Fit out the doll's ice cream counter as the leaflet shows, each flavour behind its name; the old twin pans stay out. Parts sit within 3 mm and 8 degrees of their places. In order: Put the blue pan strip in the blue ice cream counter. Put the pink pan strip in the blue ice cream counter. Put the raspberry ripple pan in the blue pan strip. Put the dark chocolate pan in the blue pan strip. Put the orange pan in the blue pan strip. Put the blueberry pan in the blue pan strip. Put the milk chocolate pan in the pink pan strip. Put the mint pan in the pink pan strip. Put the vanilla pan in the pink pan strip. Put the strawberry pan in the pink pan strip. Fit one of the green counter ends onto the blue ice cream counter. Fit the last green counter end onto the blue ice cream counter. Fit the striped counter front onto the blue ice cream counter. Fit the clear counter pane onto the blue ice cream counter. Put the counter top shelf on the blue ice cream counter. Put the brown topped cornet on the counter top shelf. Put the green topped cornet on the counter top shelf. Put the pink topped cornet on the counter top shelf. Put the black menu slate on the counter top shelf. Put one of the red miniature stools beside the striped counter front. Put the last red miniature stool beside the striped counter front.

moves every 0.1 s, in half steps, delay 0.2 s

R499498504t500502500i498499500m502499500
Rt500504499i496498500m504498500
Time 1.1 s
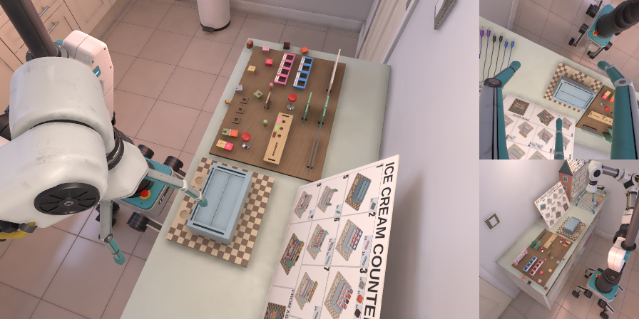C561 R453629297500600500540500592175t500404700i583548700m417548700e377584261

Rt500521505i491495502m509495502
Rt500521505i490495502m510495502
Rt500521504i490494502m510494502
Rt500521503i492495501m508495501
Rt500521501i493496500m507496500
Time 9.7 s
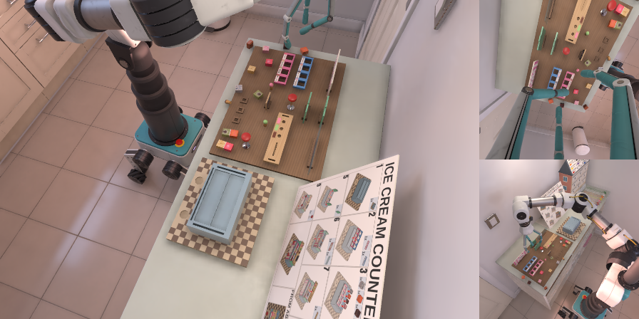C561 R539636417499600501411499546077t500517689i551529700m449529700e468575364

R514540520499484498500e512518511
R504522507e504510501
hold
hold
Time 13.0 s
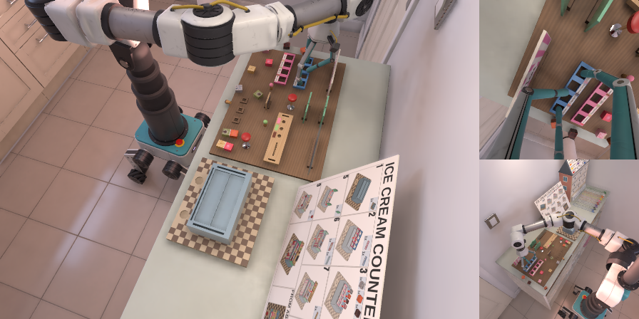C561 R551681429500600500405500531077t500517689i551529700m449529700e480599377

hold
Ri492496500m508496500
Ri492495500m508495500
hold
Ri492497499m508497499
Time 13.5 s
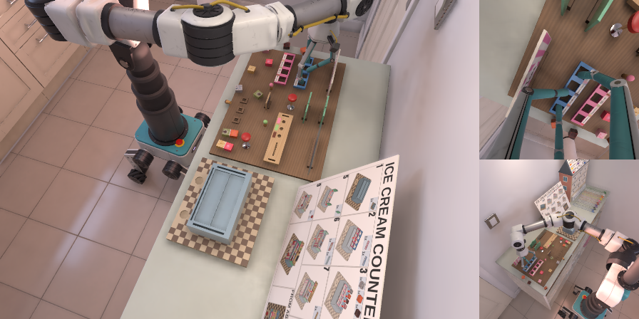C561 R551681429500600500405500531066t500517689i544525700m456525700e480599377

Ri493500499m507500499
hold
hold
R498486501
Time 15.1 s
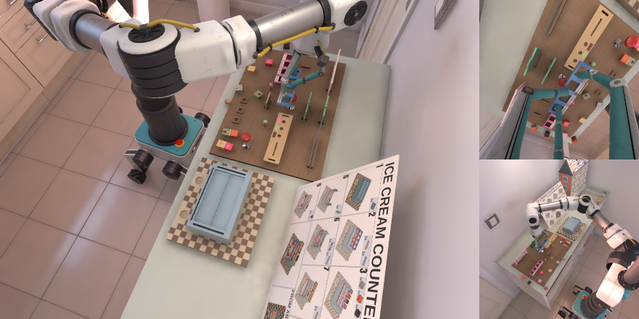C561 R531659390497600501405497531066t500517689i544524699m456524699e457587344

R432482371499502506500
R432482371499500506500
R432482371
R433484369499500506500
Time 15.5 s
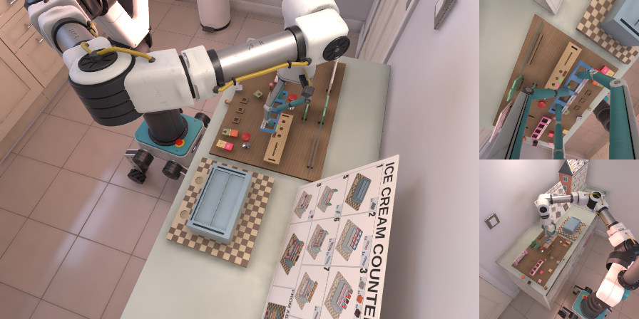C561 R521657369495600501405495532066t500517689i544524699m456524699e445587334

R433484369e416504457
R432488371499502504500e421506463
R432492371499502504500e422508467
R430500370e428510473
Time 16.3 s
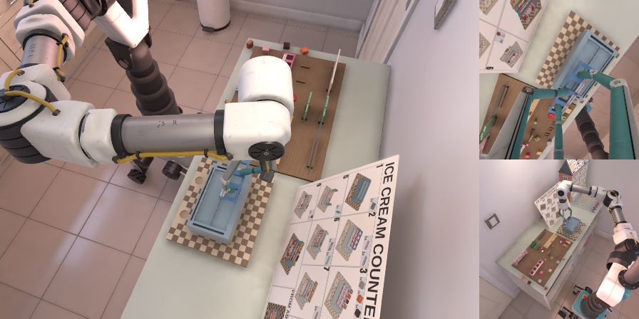C561 R496656320490600501406491533066t500517689i544524699m456524699e413590319

R486536474
R495522495
hold
R499500504
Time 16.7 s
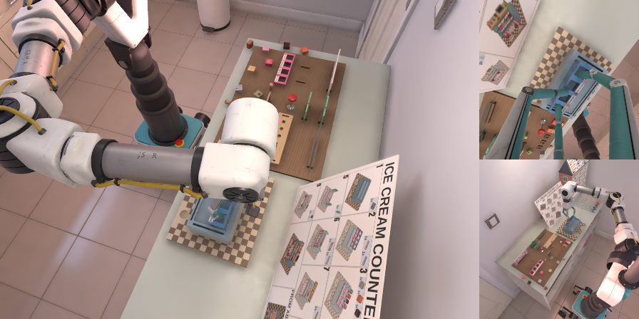C561 R492663313490599501406490533066t500517689i544524699m456524699e410593317

hold
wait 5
R501502502502502507500
R504506501503502513500
R504508501
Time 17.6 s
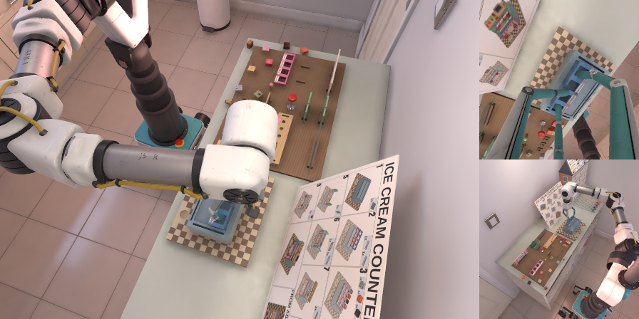C561 R492663313490599501406490533066t500517689i544524699m456524699e410593317

R501508502501500506500
R498506501
R497504503
R500504502
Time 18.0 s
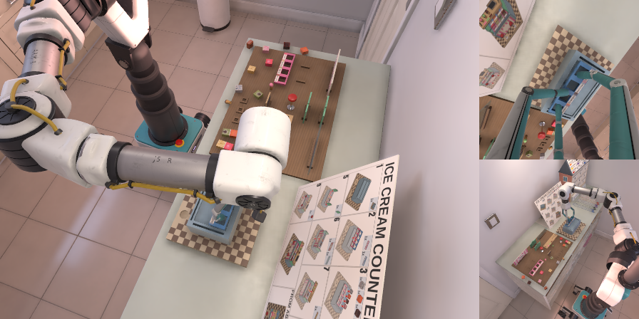C561 R492665313484599503407484534066t500517689i544524699m456524699e414594318

R499502504
R501500506
R500498508
R500498508
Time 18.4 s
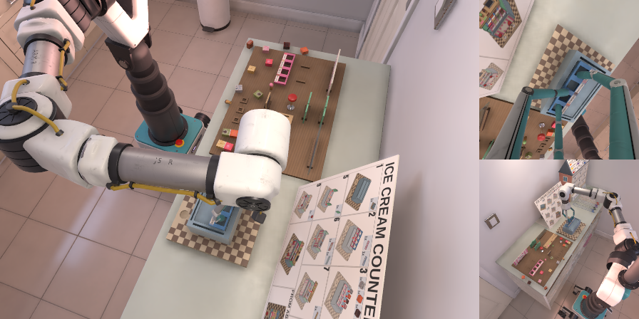C561 R492666312484599503407484534066t500517689i544524699m456524699e415594318

R499498506502500500500
R497500503504500499500
R498500501507500498500
R500500502
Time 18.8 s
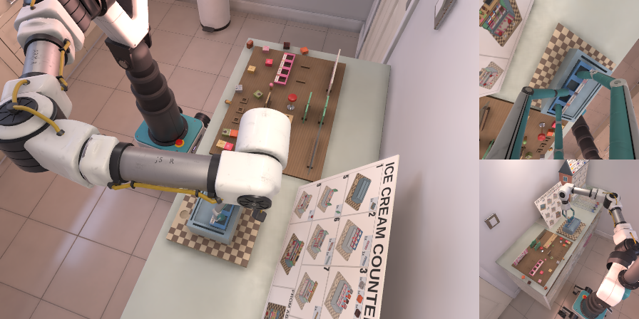C561 R492666313484599503407484533066t500517689i545524699m456524699e415594318

R500498502
R502498500
R504496501
R502496500499500498500
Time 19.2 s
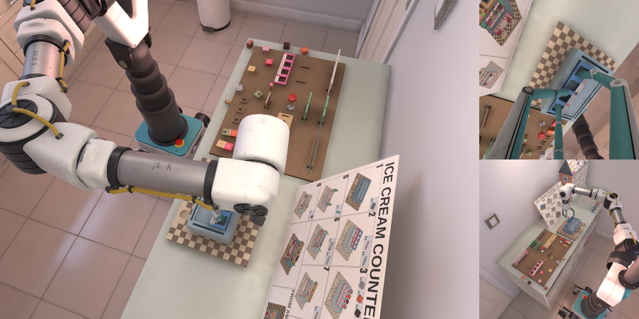C561 R492667313485599506407484533066t500517689i545524699m456524699e414595318

R500496502497500495500
R497496503496500491500
R495496505496500489500
R495496505497500487500
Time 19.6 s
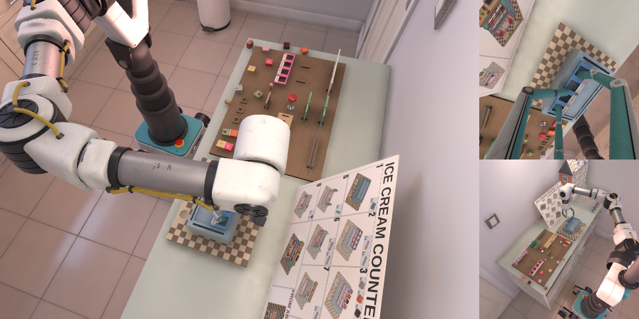C561 R493667313486599505407485533066t500517689i544524699m456524699e413595318

R495496505496500489500
R495496503496500491500
hold
R497498503
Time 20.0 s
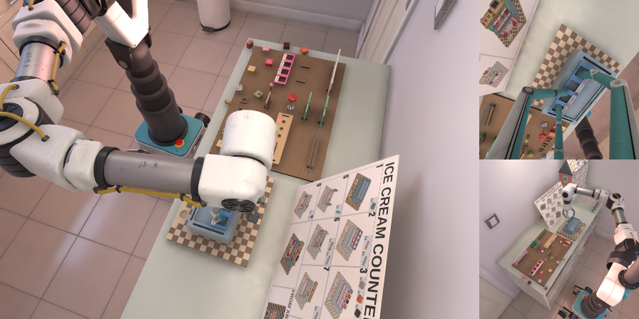C561 R493667313493600503406492533066t500517689i544524699m456524699e409595317

hold
hold
hold
Ri507504500m493504500
Ri508505500m492505500
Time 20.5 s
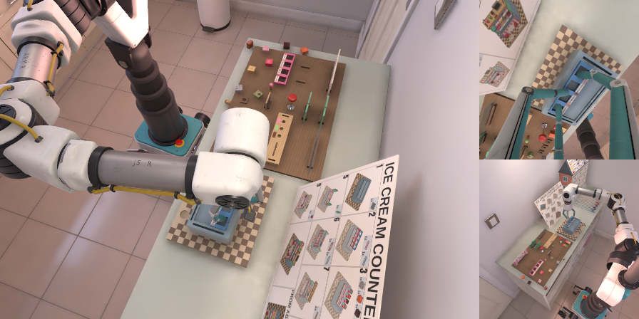C561 R493667313495600502406495533066t500517689i544524699m456524699e407596316

Ri508505500m492505500
hold
Ri499500500m500501500
Ri498500500m502499500
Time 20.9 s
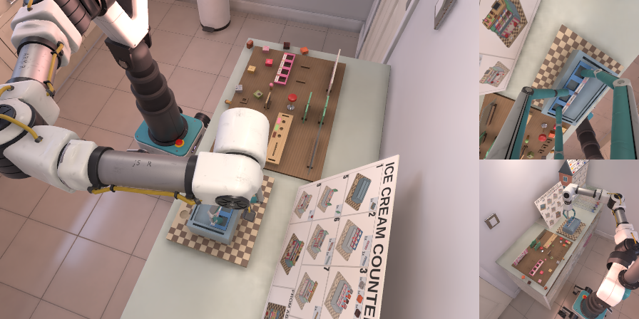C561 R492667313495600502406494533078t500517689i552529699m448529699e407596316

Rm502499500
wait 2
R499484504
R501470506
R506456526
R515450551
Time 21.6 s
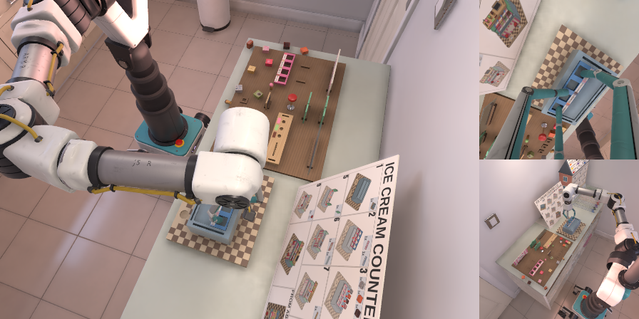C561 R493665313495600502406494533076t500517689i550529699m450529699e407595317

R529454587e533476510
R541464615e546478513
R547480632e557480518
R547492639500500498500e561488521
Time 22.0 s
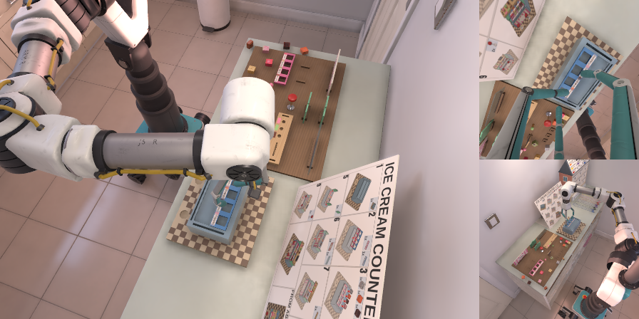C561 R497658325495600502406495533076t500517689i550529699m450529699e412591318

R549498639
R547502641500498498500
R547508641500498498500
R549512641
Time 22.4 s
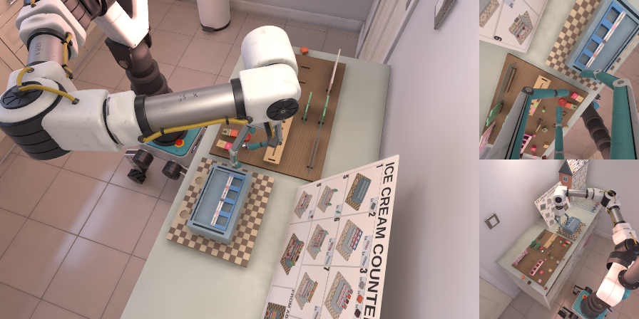C561 R505657346496600501406495533076t500517689i550529699m450529699e420589321

R547512641500500498500e584492545
R547512641499500498500
R547510641
R547512641501498496500
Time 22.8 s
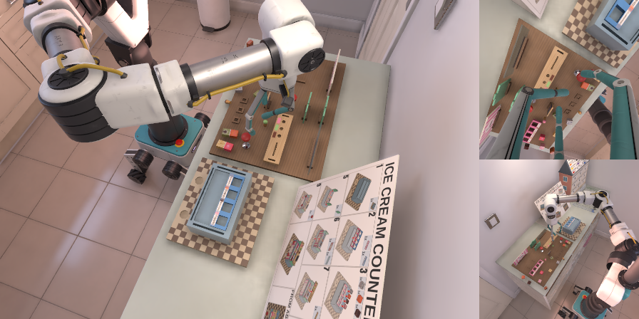C561 R514659370496600501406496533076t500517689i550529699m450529699e435588328

R549514639501498496500
R547516639
R547518641
R547522639
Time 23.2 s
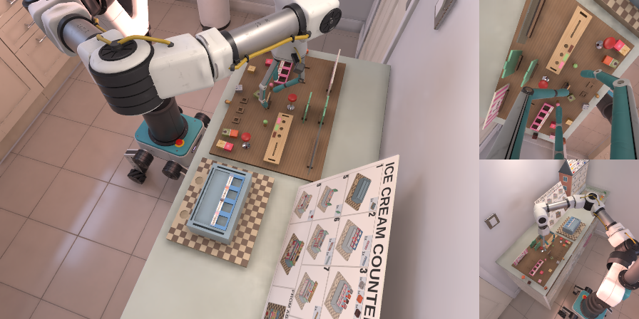C561 R524662398498600500405498532076t500517689i550529699m450529699e455587343

R546528636501500496500e575508592
R545538632e570516595
R538548616499500496500
R531554594
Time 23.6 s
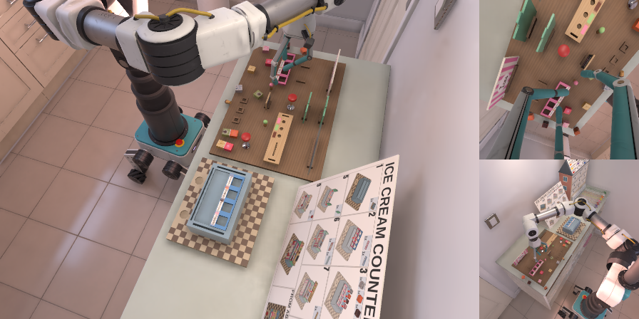C561 R531667419498600500405498532076t500517689i550529699m450529699e466588355

R519552560
R508542529
R502524509
hold
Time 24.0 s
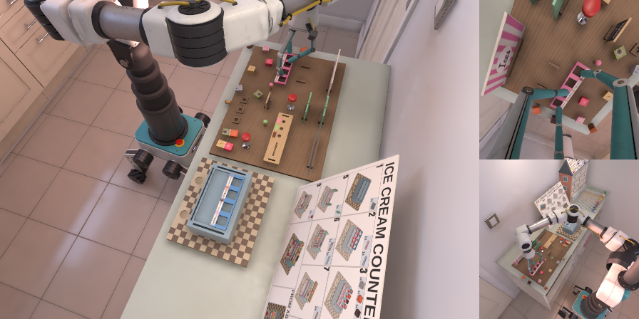C561 R537676434499600500405499532076t500517689i550529699m450529699e476593369

hold
hold
R499506504500498500500
R499514504
R499518504
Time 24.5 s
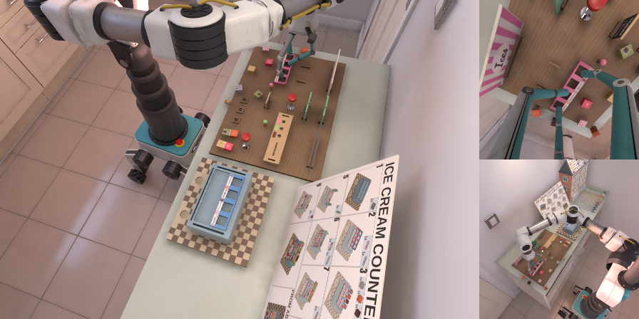C561 R537678434500600500405500532076t500517689i550529699m450529699e476594370

R500514502
hold
R500502502
hold
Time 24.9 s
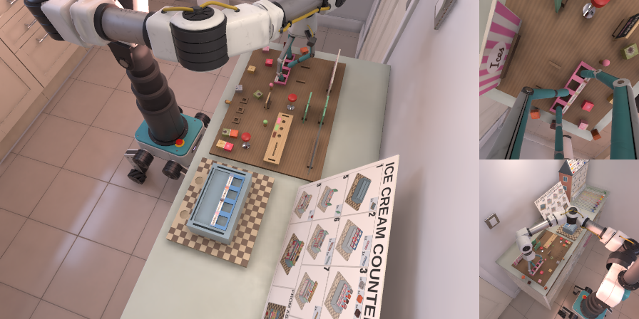C561 R537681434500600500405500531076t500517689i550529699m450529699e476596370

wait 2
Ri492495500m508495500
hold
Ri492495500m508496500
Ri491496500m509496500
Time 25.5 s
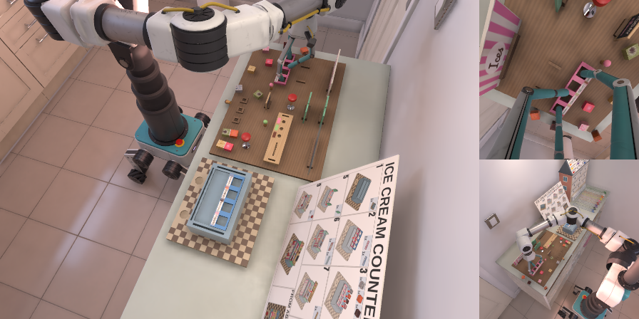C561 R537681434500600500405500531070t500517689i546526699m454526699e477596370

hold
Ri492498499
Ri492499499m508499499
hold
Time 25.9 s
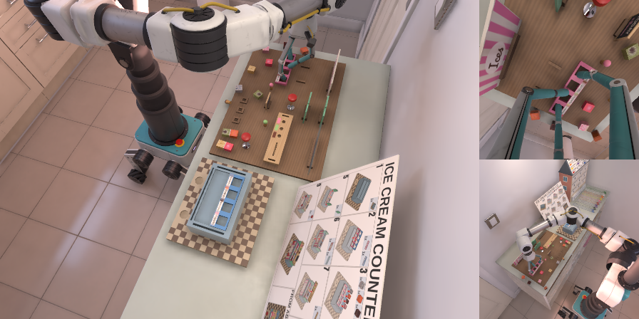C561 R537681434500600500405500531065t500517689i544523700m456523700e477596370

hold
R498486501
R496472499
R488450481
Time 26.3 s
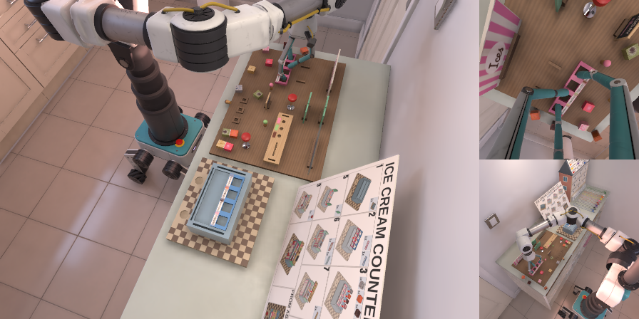C561 R537681434500600500405500531065t500517689i544523699m456523699e477596370

R478438456
R463434421500500502500
R451440396
R442450379501502504500
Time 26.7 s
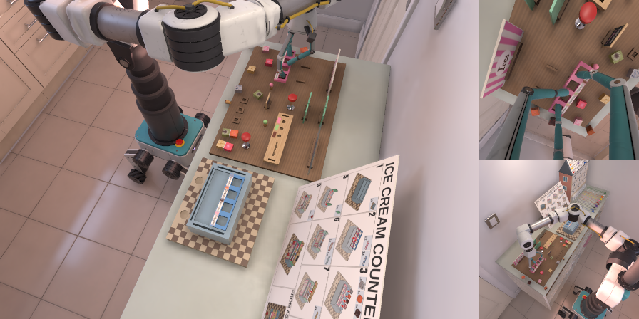C561 R534672427500600500405500531065t500517689i544523699m456523699e472591363

R440458373
R440466371501502506500
R440472371e415492416
R440474371499500506500e413490424
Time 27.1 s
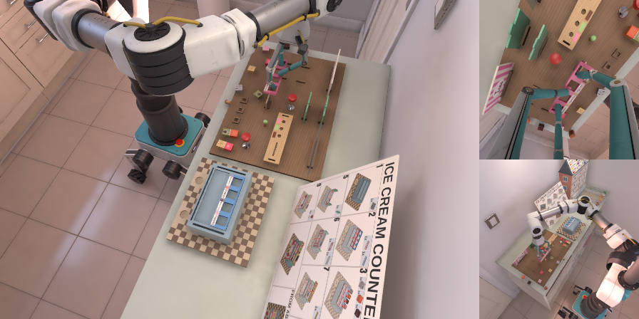C561 R523664405498600501405498532065t500517689i544523699m456523699e458588345

R438476370499500506500
R438476370499500506500
R438478370499502506500
R438478370499502506500
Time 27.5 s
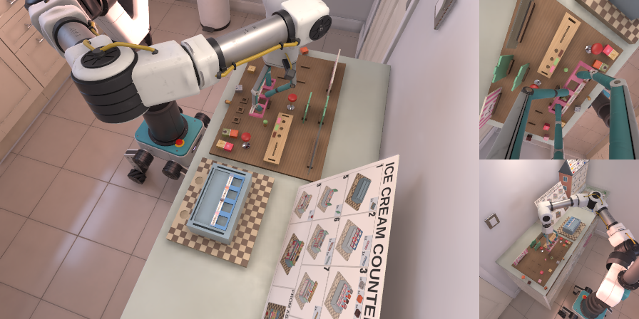C561 R513660381496600501405496532065t500517689i544523699m456523699e442587332

R439478368
R441480369499500506500e409506458
R439482368e412506465
R438484370499500506500e415508469
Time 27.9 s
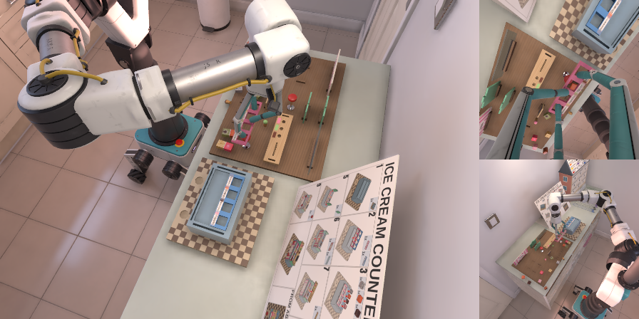C561 R503657361493600501406494533065t500517689i544523699m456523699e429588325

R438488370e422512475
R439496368499502504500e427516478
R442504373499502504500e432514484
R446518390
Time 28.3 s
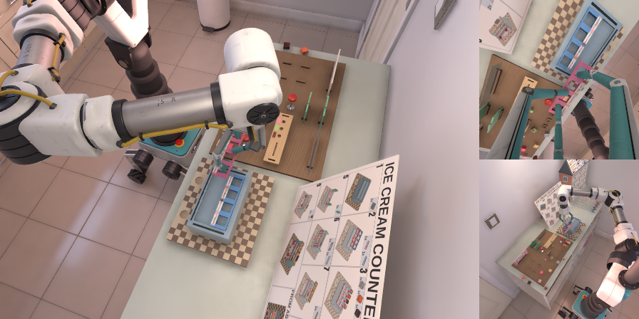C561 R492655337491600501406491533065t500517689i544523699m456523699e414589319

R457532412
R474536446
R488534474498500501500
R495520495
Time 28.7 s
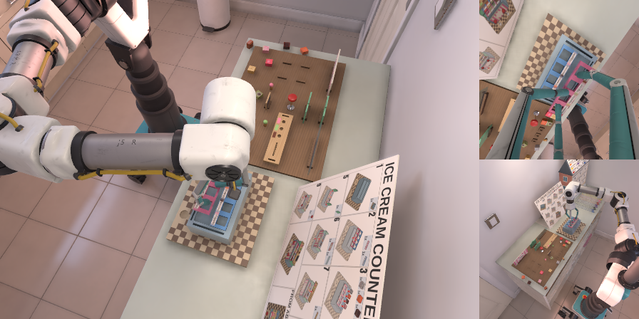C561 R483660317490599502406490533065t500517689i544523699m456523699e401593316

hold
R499500504
hold
hold
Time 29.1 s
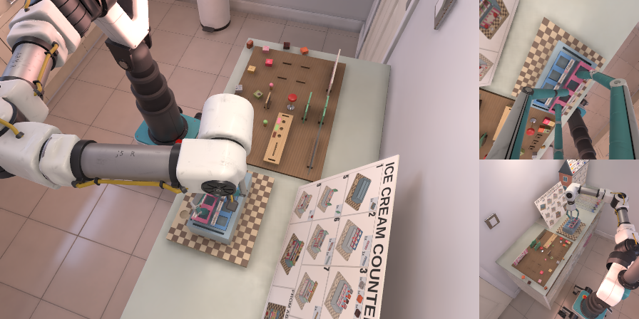C561 R482663316489599501406489533065t500517689i544523699m456523699e401594316

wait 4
R501500504502498507500
R503504505504498511500
R503508503
R501510502
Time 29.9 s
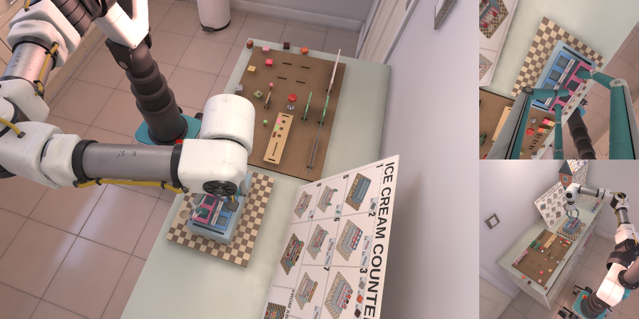C561 R483664316486599502406486533065t500517689i544523699m456523699e404594316

R498508501
R498506501500500500500
R500504502
R499502504
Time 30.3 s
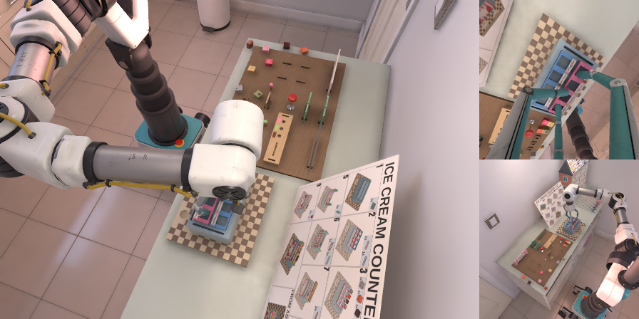C561 R483665316484599502407484532065t500517689i544523699m456523699e405594316

R499500506
R500498508
R500498508502500500500
R499498506
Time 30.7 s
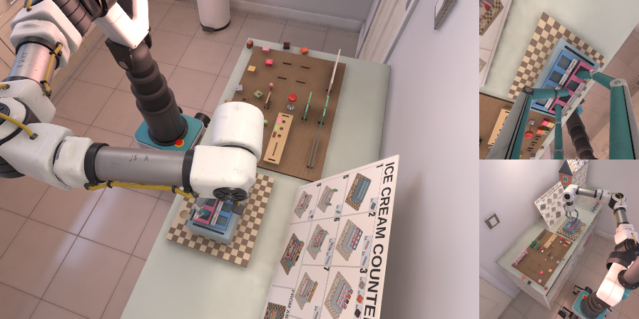C561 R483666316484599502407484532065t500517689i544523699m456523699e405595316

R497500503504500499500
R498500501505502497500
hold
R500498500502500499500
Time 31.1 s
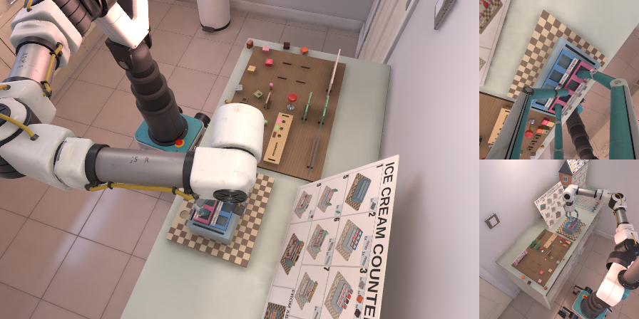C561 R483667317484599504407484532065t500517689i545524699m457523699e405595316

R502496500
R504496501
R502496500499500498500
R500496502499500496500
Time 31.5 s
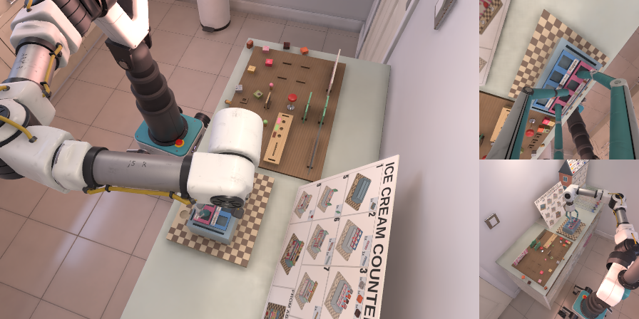C561 R483667316485599506407484532065t500517689i545524699m457523699e405595316

R497496503498500493500
R495496505496500489500
R495496505495500486500
R495496505495500486500
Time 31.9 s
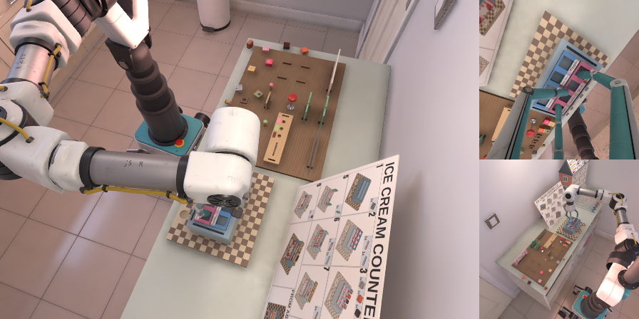C561 R483667316488599505406487532065t500517689i544524699m456523699e403595316

hold
R497498503
R497498503
hold
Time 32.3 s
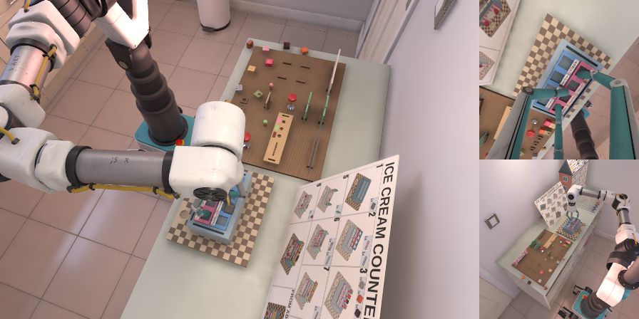C561 R483667316494600502406494532065t500517689i544524699m456523699e398596315

hold
hold
Ri507504500m493504500
Ri508505500m492505500
Ri508505500m492505500
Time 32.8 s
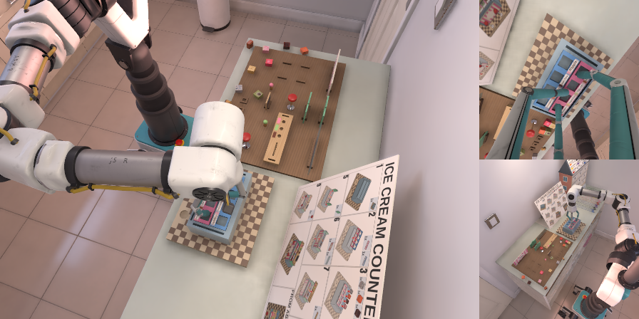C561 R483667316494600502406494532066t500517689i545524699m456524699e398596315

Rm496503500
Ri500501500m500501500
Ri498500500
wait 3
R499486504
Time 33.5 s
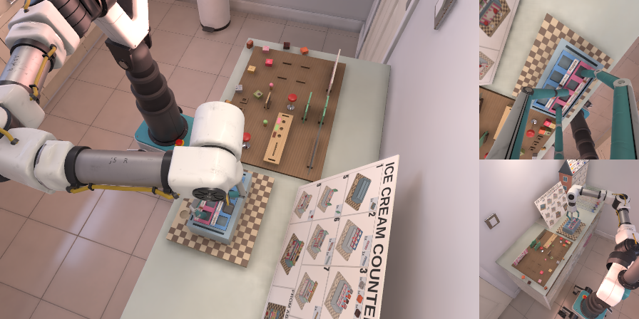C561 R483667316494600502406494532077t500517689i551529699m449529699e398596315

R499472504
R499462504
R500464502
R500474502
hold
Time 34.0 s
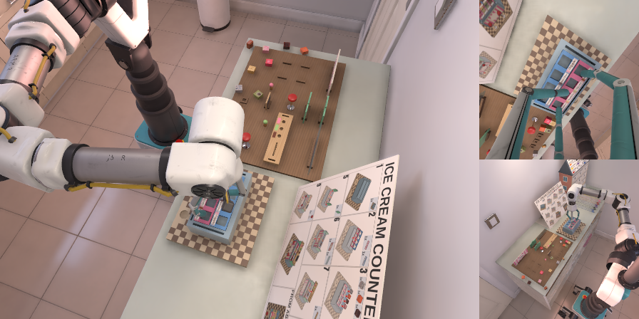C561 R483663316494600502406494532077t500517689i551529699m449529699e398595315

hold
hold
hold
R499484504t500458511i495497500m506497500
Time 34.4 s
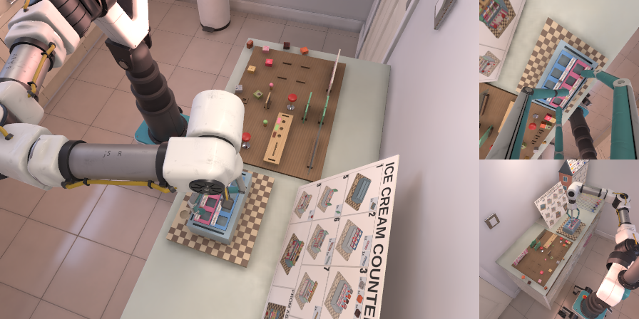C561 R483660316494600502406494532077t500517689i551529699m449529699e398595315

R500470510i490495500m510495500
R506458534i489494500m511494500
R513454565500498500500i489494500m511494500e518482504
R521462602500496500500i490494500m511494500e529478507
R529472630499496498500i490494500m510494500e539476509
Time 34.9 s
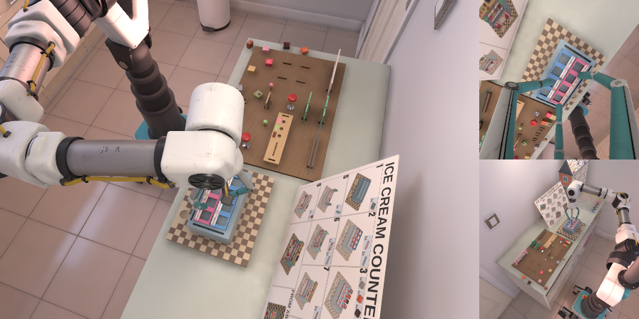C561 R483657318495600502406494532068t500477700i542524699m458524699e399593316

R531490645499496498500i490494500m510494500
R532498650500494498500i490494500m510494500
R530506649t500503499i496498499m503498499
R530510649502494499500t500512496i487493496m513493496
